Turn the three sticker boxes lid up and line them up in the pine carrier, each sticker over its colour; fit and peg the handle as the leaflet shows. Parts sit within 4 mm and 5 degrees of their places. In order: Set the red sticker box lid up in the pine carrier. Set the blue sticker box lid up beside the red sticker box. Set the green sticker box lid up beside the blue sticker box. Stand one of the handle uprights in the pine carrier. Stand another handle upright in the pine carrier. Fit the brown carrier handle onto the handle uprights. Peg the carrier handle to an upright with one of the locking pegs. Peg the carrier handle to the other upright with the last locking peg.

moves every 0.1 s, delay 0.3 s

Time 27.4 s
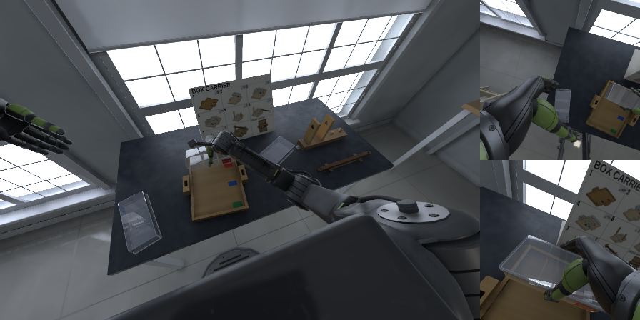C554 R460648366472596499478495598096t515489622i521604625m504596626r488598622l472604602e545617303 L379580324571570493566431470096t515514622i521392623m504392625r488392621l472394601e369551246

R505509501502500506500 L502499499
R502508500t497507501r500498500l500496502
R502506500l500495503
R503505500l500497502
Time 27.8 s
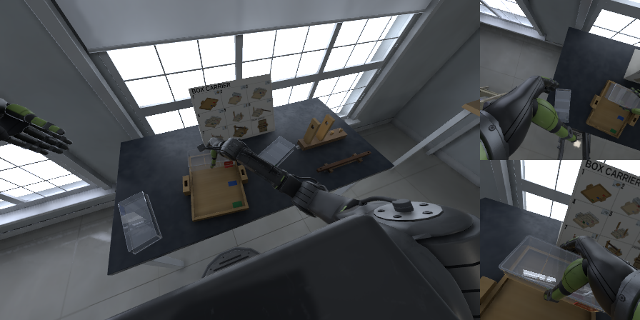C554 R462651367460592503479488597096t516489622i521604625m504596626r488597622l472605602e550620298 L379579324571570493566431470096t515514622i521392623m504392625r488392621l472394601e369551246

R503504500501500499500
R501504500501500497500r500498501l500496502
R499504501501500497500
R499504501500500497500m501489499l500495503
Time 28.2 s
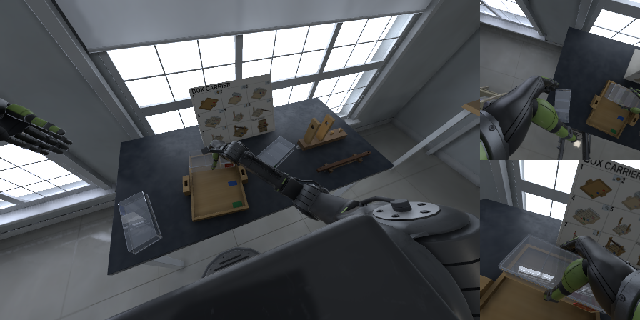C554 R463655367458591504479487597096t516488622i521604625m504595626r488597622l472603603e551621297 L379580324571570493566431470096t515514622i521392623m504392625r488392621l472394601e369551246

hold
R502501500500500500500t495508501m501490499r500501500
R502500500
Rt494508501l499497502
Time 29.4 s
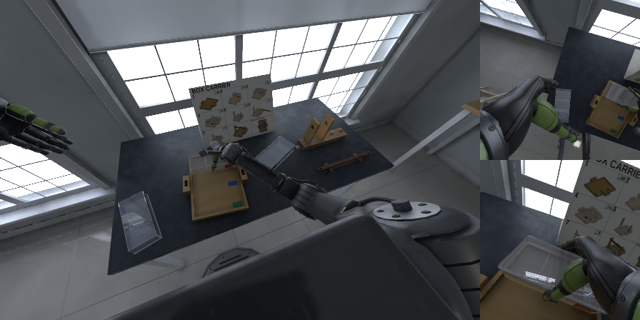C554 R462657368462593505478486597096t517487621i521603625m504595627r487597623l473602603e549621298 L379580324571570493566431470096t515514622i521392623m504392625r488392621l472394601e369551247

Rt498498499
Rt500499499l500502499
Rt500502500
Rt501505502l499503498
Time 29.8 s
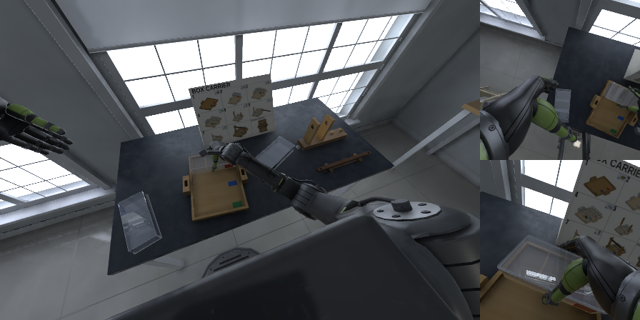C554 R462657368462592505479486597096t517482619i521605624m504599627r487601623l473604602e549621297 L379580324571570493566431470096t515514622i521392623m504392625r488392621l472394601e369551247

Rt500505503i500505498m500502500r500502500
hold
Rt500503501r500501500l500502499
hold
Rt500503501l500502499
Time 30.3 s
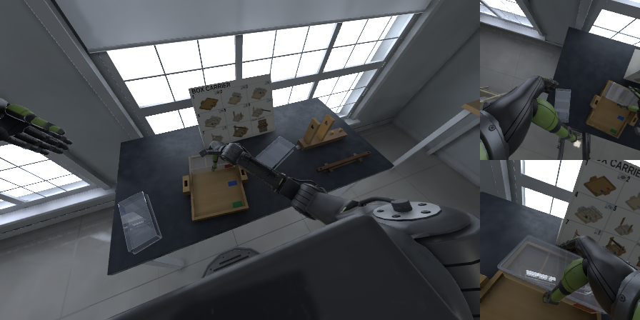C554 R462657368462592505478486597096t517485621i521606624m504601627r487604623l472605602e549621297 L379580324571570493566431470096t515514622i521392623m504392625r488392621l472394601e369551247

hold
hold
Rt501503501
hold
Rt501502500
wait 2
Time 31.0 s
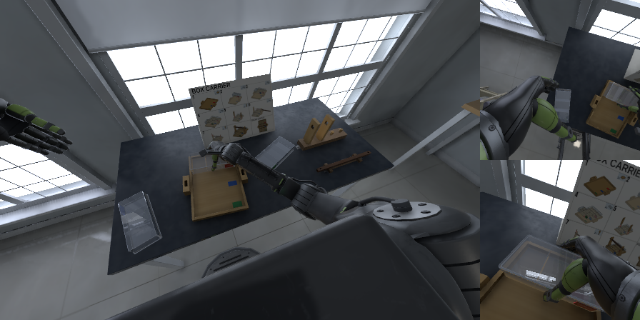C554 R462657368462592504478486597096t517488621i521608623m504601627r487604623l473607600e549621297 L379580324571570493566431470096t515514622i521392623m504392625r488392621l472394601e369551247

hold
hold
hold
hold
Rt500501500
hold
hold
hold
hold
Rt499501501
hold
hold
hold
Rt500502501
hold
hold
Rt501504500
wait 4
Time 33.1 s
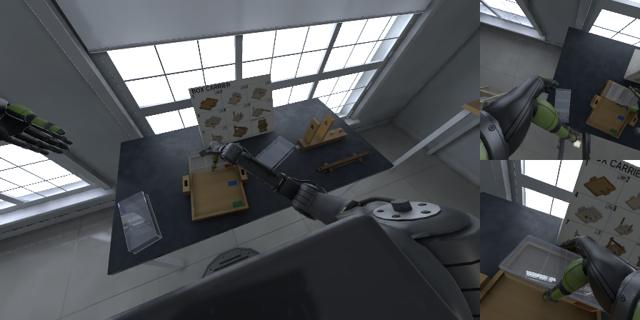C554 R462657368462592505478486597096t517488621i521608623m504601627r487604623l473607600e549621298 L379580324571570493566431470096t515514622i521392623m504392625r488392621l472394601e369551247

hold
Rt500501501
hold
hold
Rt500502501
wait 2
Rt499502500
hold
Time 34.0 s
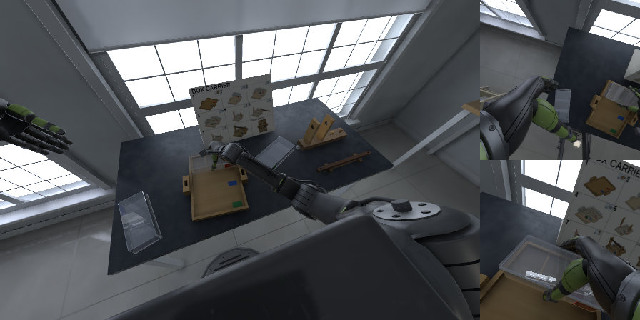C554 R462657368462592505478486597096t517487622i521608623m504601627r487604623l473607600e549621298 L379580324571570493566431470096t515514622i521392623m504392625r488392621l472394601e369551247

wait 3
Rt499498499i500503498m500510496r500507496l500503497 Lt500508496i500489493m500488493r500492495l500490492
Rt498496499i500504498r500508496l499503498 Lt502517490i500482488m500487491r500488492l499486488
Rt498495498i500505497r500507497l499503498 Lt499515490i500486490
Rt498496499i500506497m500503499l499503498 Lm500493494r500491494
Rl500501499 Lt499502498r500494496
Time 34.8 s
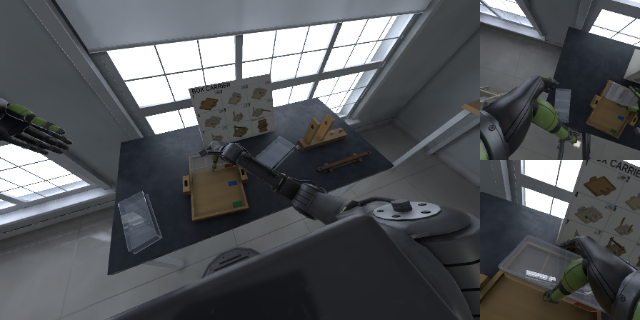C554 R462657368462592505479486597096t516486621i521608623m504607625r487608621l473608600e549621297 L379580324571570493566431470096t515518621i521387620m504386621r488387618l472389598e369551247

Rt500499500m500501499 Lt500501500m500497498
R501495499t501501500i501505497 L501501500501499501500
R501487499 L500507501502496504500
R501476500 L498515502504492507500
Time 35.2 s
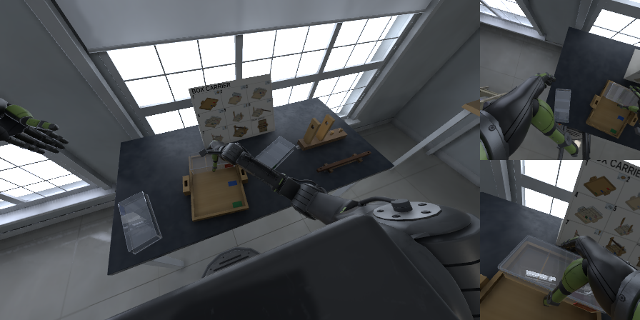C554 R462657368462592505479486597096t514481619i521609623m504612623r487612619l472610598e549621297 L379580324571570493566431470096t515530612i521376612m504376614r488376611l471381591e369551247

R501466500 L497521504505489510500
R501457500 L497523505506488512500e496505489
R501450499 L497524505506487512500
R501451500e498487518 L497524505506487512500
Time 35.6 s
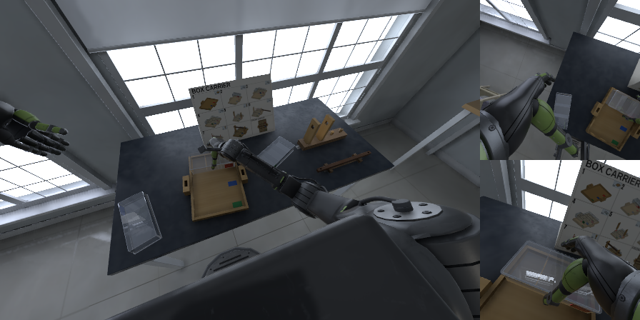C554 R462650368462592505479486597096t515482620i521610622m504612622r487612619l472610598e550620298 L378585325565576502573437473096t515531613i521376612m504376613r488375610l471381590e368553244

R501461499 L497525505506487512500
R501473499 L497524505506487512500
L497524505506487512500
R501497500 L497524506507488512500
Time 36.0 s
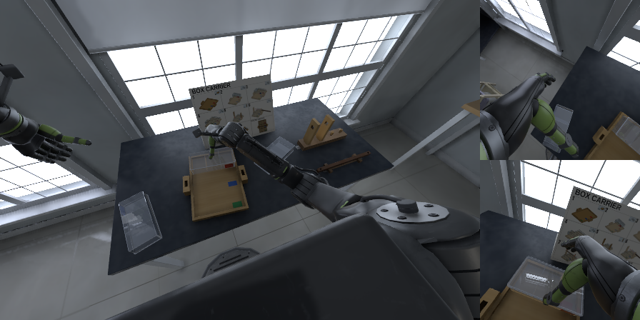C554 R462629368462592505479486597096t515482620i521610622m504612622r487612619l472610598e549615306 L375598329546586522589456485096t515531613i521376612m504376613r488375610l471381590e366557239

L498525506506488512500e503509508
L498525506506487512500e504508511
L498524506506487512500
L498525506506487512500
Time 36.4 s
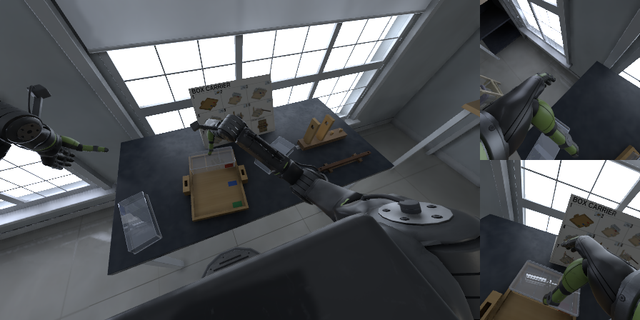C554 R462626368462592505479486597096t515482620i521610622m504612622r487612619l472610598e549614307 L373608332528590535596471497096t515531613i521376612m504376613r488375610l471381590e367560239

L498526506506487512500
L498525506507487512500
L497525506507487512500
L498522506506489511500
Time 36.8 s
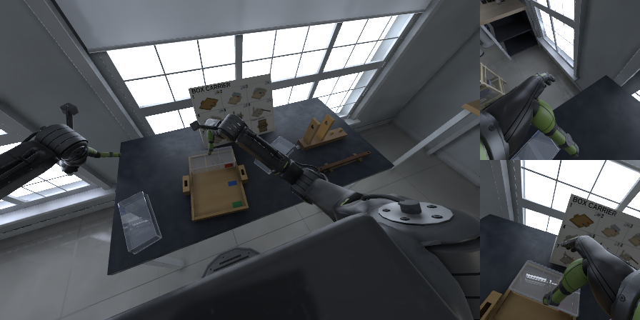C554 R462626368462592505479486597096t515482620i521610622m504612622r487612619l472610598e549614307 L370619335504589545598488515096t515531613i521376612m504376613r488375610l471381590e369565244

L499518505504491509500
L500511503503494506500
hold
hold
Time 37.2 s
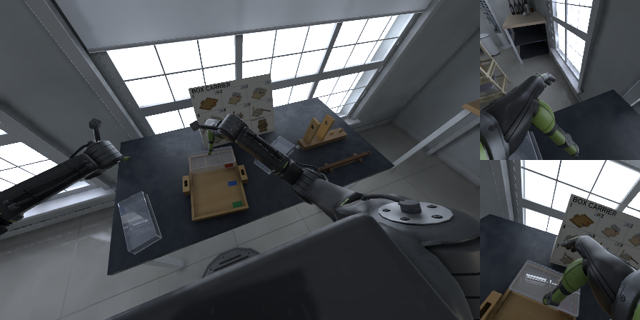C554 R462626368462592505479486597096t515482620i521610622m504612622r487612619l472610598e549614307 L368630338481584552595502531096t515531613i521376612m504376613r488375610l471381590e374573252

hold
hold
hold
L500499500
hold
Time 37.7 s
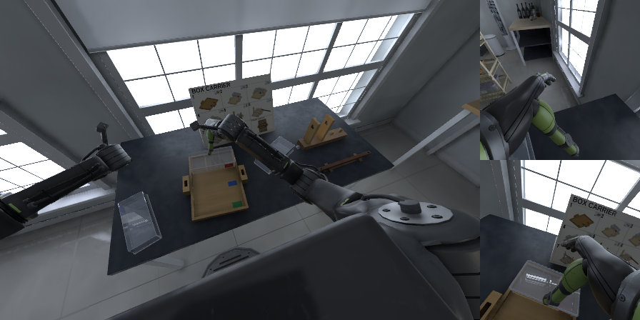C554 R462626368462592505479486597096t515482620i521611622m504612622r487612619l472610598e549614307 L367632339476582552594505535096t515531613i521376612m504376613r488375610l471381590e376576255

hold
L501498499
hold
B499499500
B495495503
B488487509
B480478516
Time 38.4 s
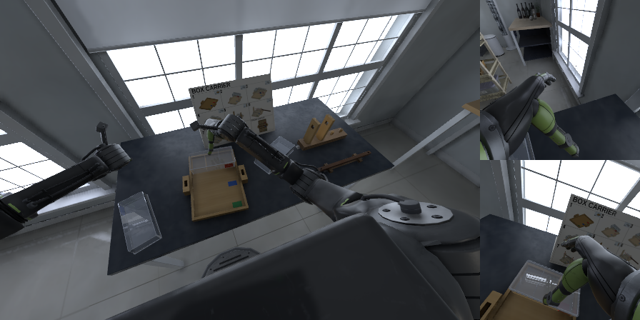C554 R462626368462592505479486597096t515482620i521611622m504612622r487612619l472610598e549614306 L367632339476582552594505535096t515531613i521376612m504376613r488375610l471381590e376576255

B472469522
B466462527
B461457530
B458453533
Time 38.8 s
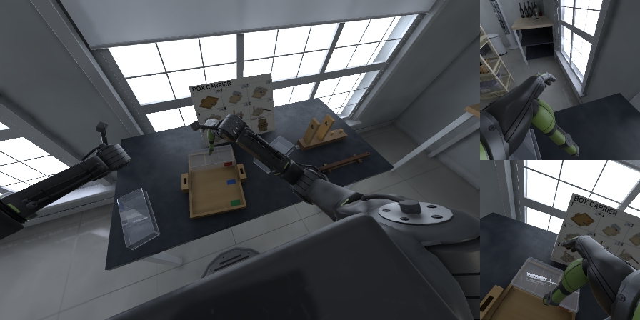C554 R463627367462593504479487597096t515482620i521611622m504612622r487612619l472610598e551614305 L368632338477582552594505535096t515531613i521376612m504376613r488375610l471381590e378575254

B457452534
B458452534
L500500500 B460455532
B464459529
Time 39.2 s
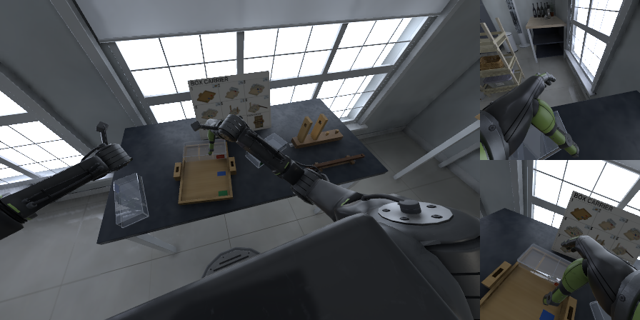C554 R463626368462592505479486597096t515482620i521611622m504612622r487612619l472610598e549614307 L367631339476582552594505535096t515531613i521376612m504376613r488375610l471381590e376576255

B469466524
B475473519
B483482513
B492491507
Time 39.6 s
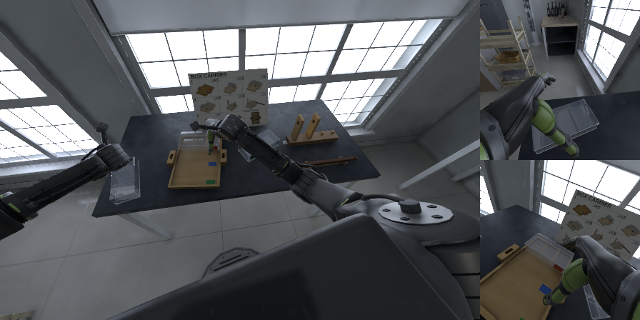C554 R462626368462592505479486597096t515482620i521611622m504612622r487612619l472610598e549614307 L366631339476582552594505535096t515531613i521376612m504376613r488375610l471381590e377576254

hold
hold
hold
hold
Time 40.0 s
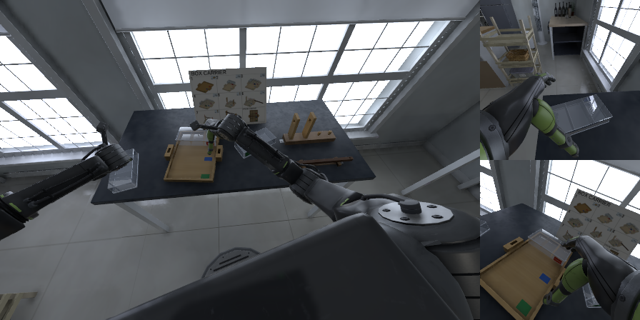C554 R461626368462592505479486597096t515482620i521611622m504612622r487612619l472610598e546614308 L366631339476582552594505535096t515531613i521376612m504376613r488375610l471381590e374576256

hold
hold
hold
hold
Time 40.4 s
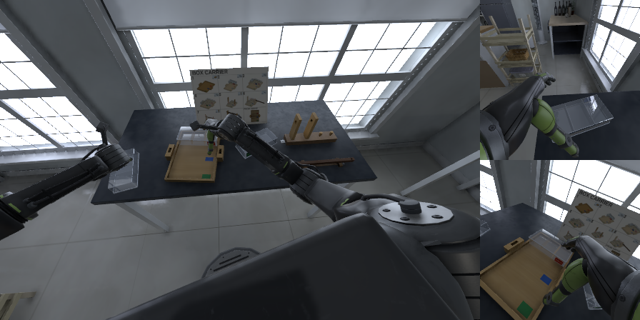C554 R462626367462592505479486597096t515482620i521611622m504612622r487612619l472610598e549614306 L367632339476582552594505535096t515531613i521376612m504376613r488375610l471381590e376576254

hold
Rt500498499i500502498m500502499r500502499l500501499 L500506498500499501500
Rt500491496i500513491m500514491r500513491l498511490 L499513497
Rt500484490i500518486m500513490r500517487 L499522498
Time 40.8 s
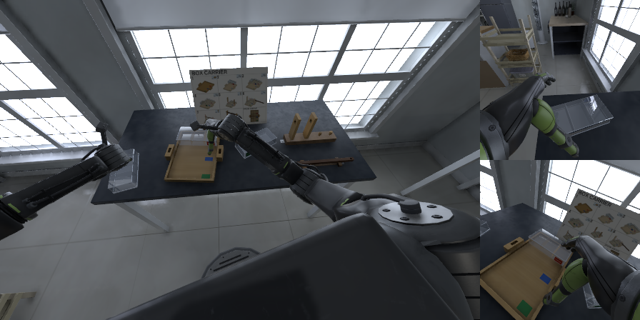C554 R462626368462592505479486597096t515482620i521611622m504612622r487612619l472610598e548614307 L367632339476582552594505535096t515531613i521376612m504376613r488375610l471381590e376576255

Rt501486490m500510491l499509491 L500527499
Rt498492492m500506494l499505494 L501525499
Rt500496496 L502518499
Rt500499498 L501509499
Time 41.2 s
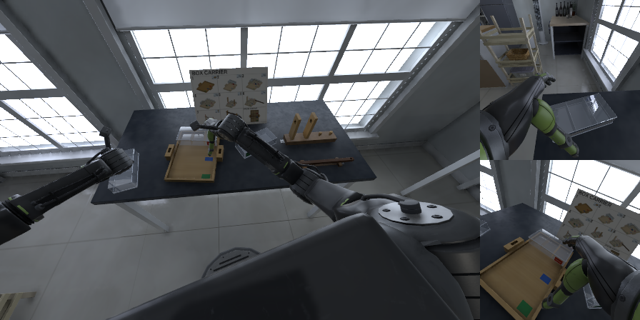C554 R462626368462592505479486597096t515470614i521624612m504624613r487626609l470620589e548614307 L366639338475582552593506536096t515531613i521376612m504376613r488375610l471381590e378580255

hold
L501499499
hold
hold
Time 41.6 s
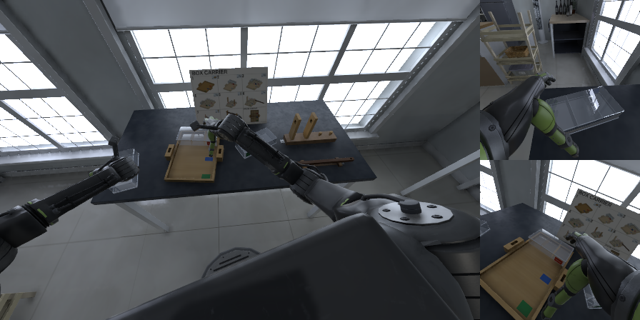C554 R462626368462592505479486597096t515465608i521629608m503629609r487630606l470624584e549614306 L366646338475582552593506536096t515531613i521376612m504376613r488375610l471381590e379583256

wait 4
R501499499
hold
hold
R500499499 L499503502t500495503i500505504m500505504r500506504l501505505e503499506
L497509505500499500500
R501499499 L495514508t500495502i500505504m500505504r500505504l501505505
L494517509i500505504m500505504r500504503l500505504
L495517509t500498501i500505504m500505504r500505503l500505504
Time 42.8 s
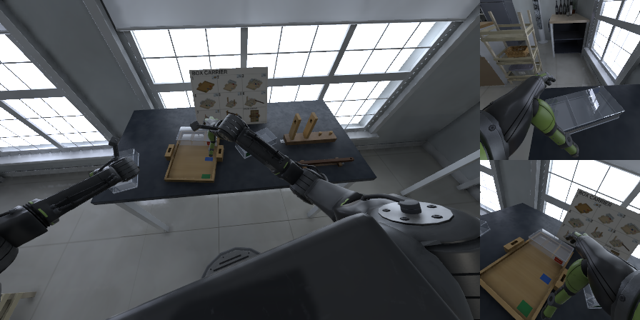C554 R462626368462592505479486597096t515465607i521629608m503629609r487630606l470624584e548614307 L366647338475582552593506536096t515530613i521377613m504377614r488376611l471382591e379583256

L496515509t500498501i500506504m500505503r500505503l500504503
L497512507t500497502i500508504m500506503r500505503l500504503
L498508505t500496502i500508504m500506503r500504503l500507505
L500504503t500496503i500506503m500505503r500504503l499504503
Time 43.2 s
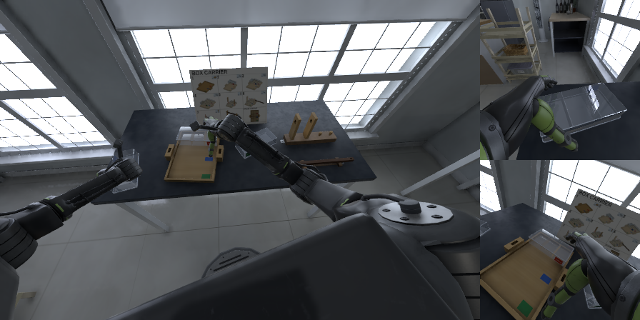C554 R462626367462592505479486597096t515465607i521629608m503629609r487630606l470624584e548614306 L363655342475582552593506536096t515525616i521384619m504384620r488383616l472389598e384586260

Lt500496502i500505502m500505502r500505503l499503502
Lt500497502i500504501m500505501r499506502
Lt500495503i500503501m500505501r499506501
Lt500495503i500503501m500505501r500505500
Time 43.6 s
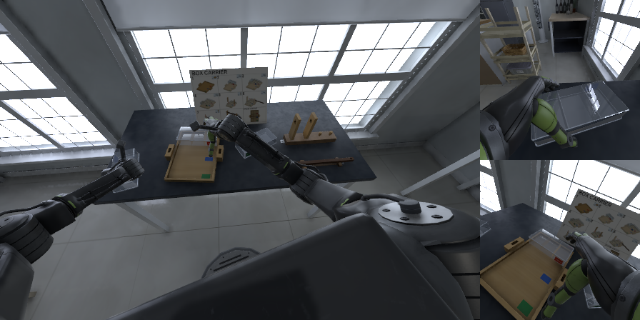C554 R462626368462592505479486597096t515465607i521629608m503629609r487630606l470624584e548614307 L361658345474582551593507537096t515520618i521393623m504391624r488389620l473392600e387588263

L503502500t500494503i500508501m500506501r500505500
Lm500505500r500505500
L502502500t500498501m500504500r500505500
Li500499500m500504500r500505500
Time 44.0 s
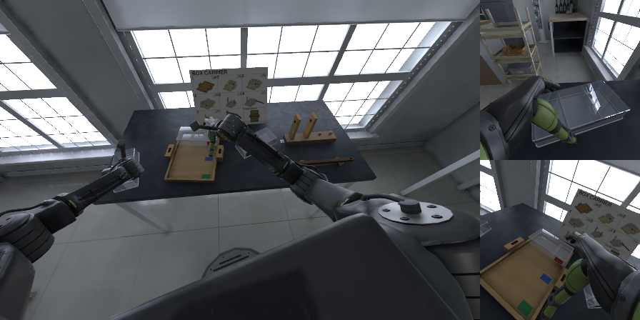C554 R462626368462592505479486597096t515465607i521629608m503629609r487630606l470624584e548614307 L361658345474582551593507537096t515516622i521397625m504397625r488396622l474392600e387588263

Lm500504500r500505500
Lm500504500r500505500
Lt500485504i500507501m500502500r500502500l498504503
Lt500471506i499515502m500505500r500504501
Lt501459505i499520501m500509500r500506501l498505503
Lt500462504m500510500
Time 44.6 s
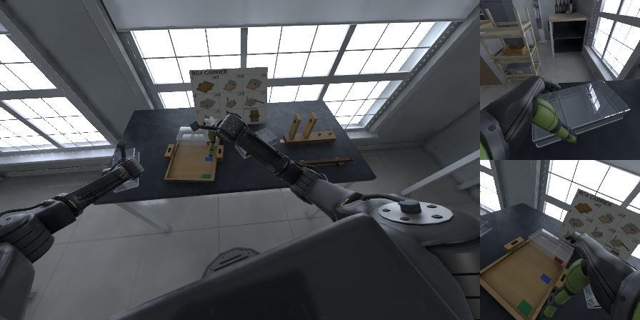C554 R462626368462592505479486597096t515465607i521629608m503629609r487630606l470624584e548614307 L361658345474582551593507536096t515515622i521402625m504404626r488404621l474392600e387588263

Ll498504503
L501501499i500520501m500511500l498501501
R500494497502498501500 L501494499t499465504
R500488493503496503500 L502486499l499504503
R501482489505494505500 L503475499502499498500e490487497
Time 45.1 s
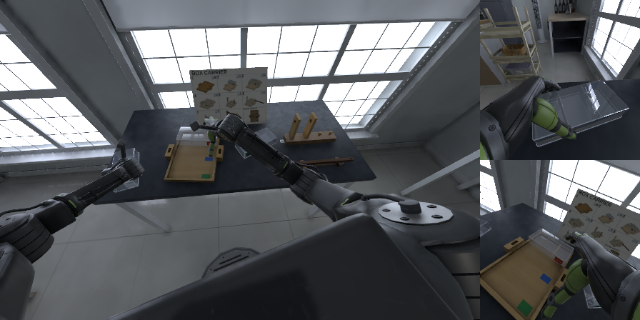C554 R462626368462592505479486597096t515465607i521629608m503629609r487630606l470624584e548614307 L361658345474582551593507536092t516511623i521404626m504403626r488403621l474393600e387588263

R501478486506493506500 L506468496501500496500e486482494
R501476485507492506500 L510464493501501492500t497464504
R500476485507492506500 L515465492501502488500
R500477486506492507500 L519467490501503484500
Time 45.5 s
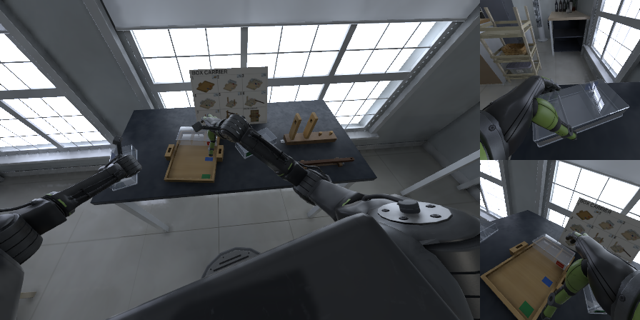C554 R462619363456589508472478594096t515465607i521629608m503629609r487630606l470624584e553615305 L363650344477582552593503536092t516511623i521404626m504404626r487404622l473394601e383583260

R500477487506492507500 L521467490501503482500
R500478487507491506500 L522468489502503481500t497465504l501502501
R500478486507491506500 L523468489502503481500e487484483
R500477486506492507500 L522468489501504481500
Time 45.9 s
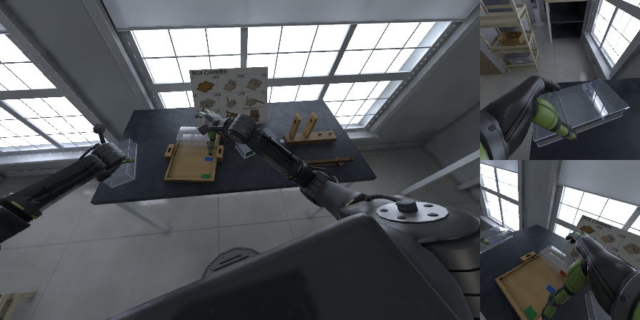C554 R461611359448585510465468588096t515465607i521629608m503629609r487630606l470624584e556615305 L370638341494584553593485534093t516511623i521404626m504404626r487404622l473394601e377578255

R501477486506492507500 L522468489501504481500t496465504l500501500
R500477487506492506500 L523469489502503481500
R500477487507492506500 L523469490502503481500l500499500
R500476487507492507500 L523469490501504481500
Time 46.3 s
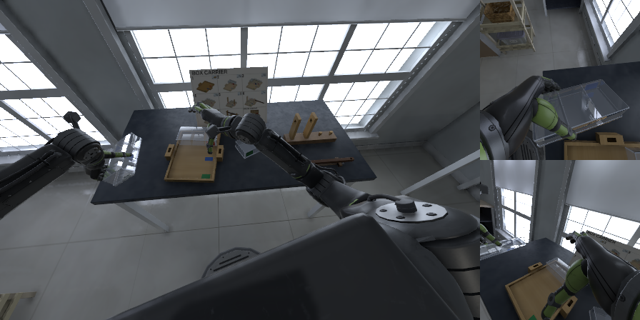C554 R460601353439578511458456579096t515465607i521629608m503629609r487630606l470624584e561614305 L380624337520581555587459529093t515511623i521404626m504404626r487404622l474394601e371572247

R501477487506492507500 L523469490501504482500
R501477487506492506500 L523470489501503482500t499465504l500502502
R500477486507492506500 L523470489502503481500e496493489
R500477486507491507500 L522470489502503481500t499466504l500504503e496494488
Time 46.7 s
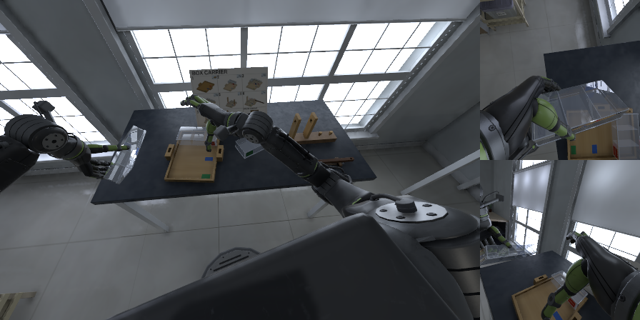C554 R459590347430570511453443567096t515465607i521629608m503629609r487630606l470624584e566612305 L392610332546570555572434524093t513511623i521404626m504403626r488403622l474392600e368568240

R500478487506491507500 L523470490502504481500e497495491
R500478487506492506500 L524470490501504481500
R500477487507492506500 L524470490501503481500
R500477487507492507500 L523471489502503481500l500501501
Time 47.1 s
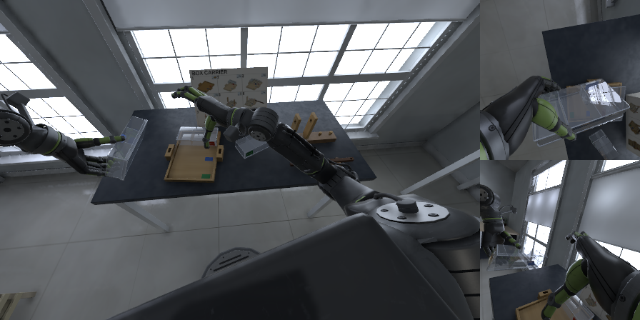C554 R458580341422563508451432555096t515465607i521629608m503629609r487630606l470624584e569609307 L402597328566553554551416519093t514511623i521404626m504403626r487404622l473394601e366565235

R500477487506492507500e508486508 L523471489502503481500
R500477486506492506500 L523471489501503482500
R500477487507492506500 L524471490502504482500
R500478487507491506500 L525472490502504481500
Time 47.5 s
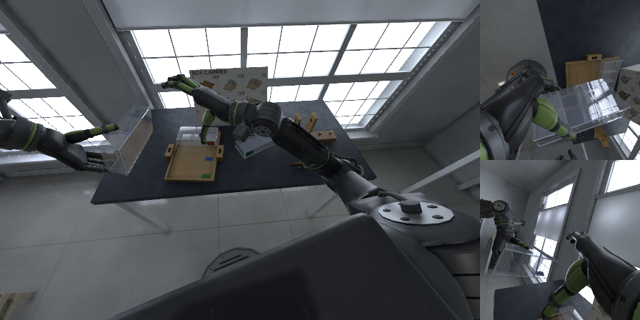C554 R458570336416554504452423542096t515465607i521629608m503629609r487630606l470624584e572604310 L412583324580531552527405515093t514511623i521404626m504403626r487404622l473394601e365564231

R500478487507491506500 L525471490502503481500
R500477486506492507500 L524471489501503482500
R499477486506492507500 L525472489501504482500
R499477486507491506500 L525471489502503481500
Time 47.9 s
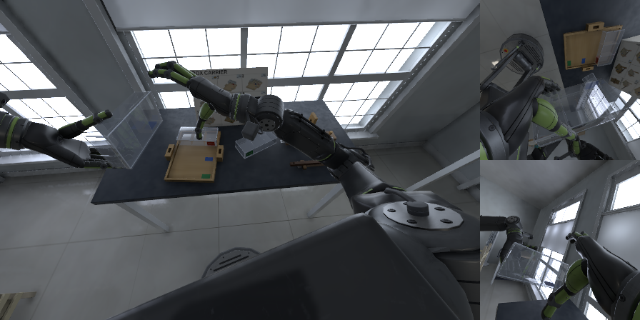C554 R457562331412548499454416529096t515465607i521629608m503629609r487630606l470624584e574599314 L421572320587510549504401513093t514511623i521404626m504404626r487404622l473394601e365565230

R500478488507492506500 L524472490502503482500
R501481490505494505500 L520477491502503485500
R500485491503495504500 L516483493501502489500
R500491493502497503500 L509490496501501494500
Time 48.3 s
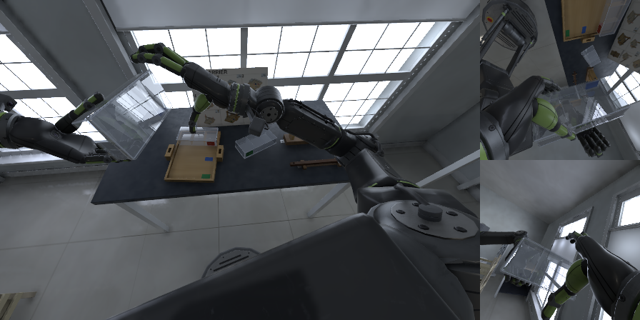C554 R456552325409540493459410514096t515465607i521629608m503629609r487630606l470624584e577590319 L432559316588484545477403511093t514511623i521404626m504403626r487404622l473394601e365567228

hold
R501499498500499500500
hold
R501499499
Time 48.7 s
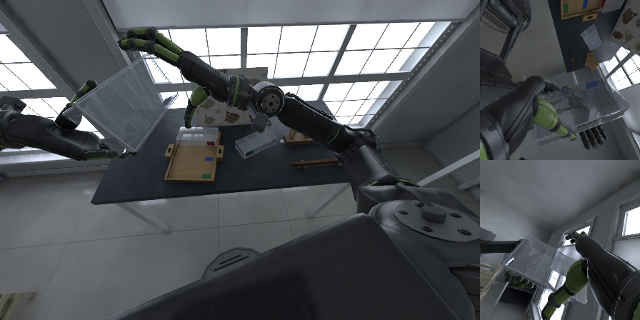C554 R456547322407536489463407508096t515465607i521629608m503629609r487630606l470624584e575588320 L437553314586472543464407511093t514511623i521404626m504403626r487404622l473394601e365569228

hold
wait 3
R497500502498499500500t500501501i500498501r500498501l500499502 Lt498467504i500521501m501511500l499500500
R493502505496497500500t500505504i500496503m501499501
R488504504496496500500t500502501i500498501m501500500
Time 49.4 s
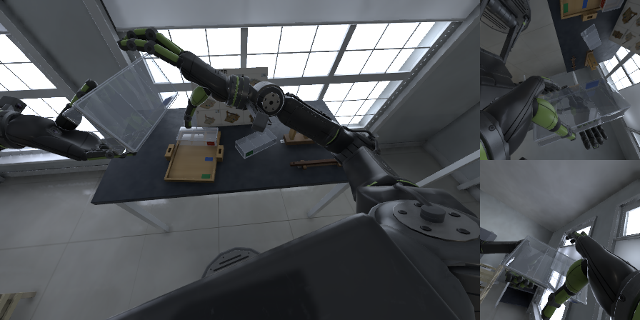C554 R456547322407536489463407508096t515465607i521629608m503629609r487630606l470624584e575589320 L437553314586472543465407511093t514511623i521404626m504403626r487404622l473394601e365569228

R485505501t500506504i500496502m500498501
R484505498499499501500t499500500i500499500m499500500e485503503
R485505497t500504503i500497502m500499501
R488504496500500500500t500508505i500496503m500497501 Lt498468504l500499500
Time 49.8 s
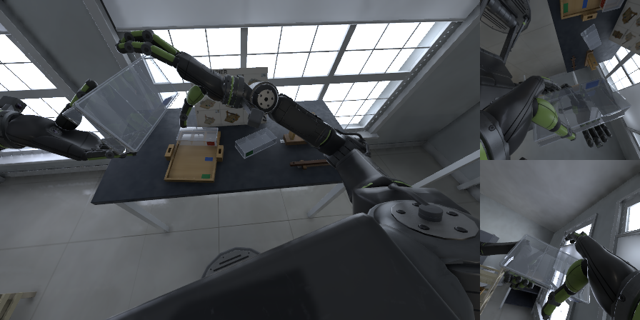C554 R452548324408535484463408511096t515468609i521626610m504629609r487628606l470623586e569592320 L437553314586472543465407511093t514511623i521404626m504403626r488404622l473394601e365569228

R491503497t500497498i500503498m500501500
R496501498i500504498m500500501
Ll500498499
hold
